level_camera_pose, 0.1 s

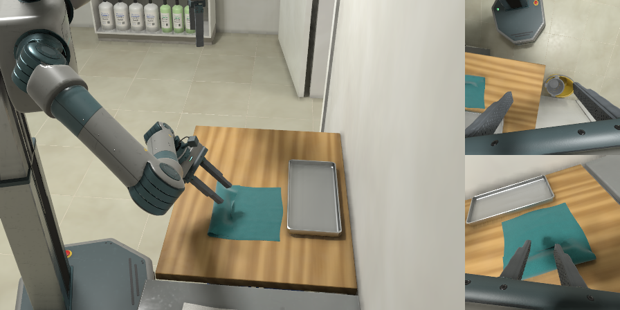R -32 1051 1208, 69 72 -10, -41 27 -87, 49. L -122 748 1668, 0 100 0, -21 0 98, 128. Camera 1128, 0 60 80, 100 0 0
R492763552569572490459527413049 L469687667500600500479500598128

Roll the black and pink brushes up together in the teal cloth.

R491766553587548487477515404078
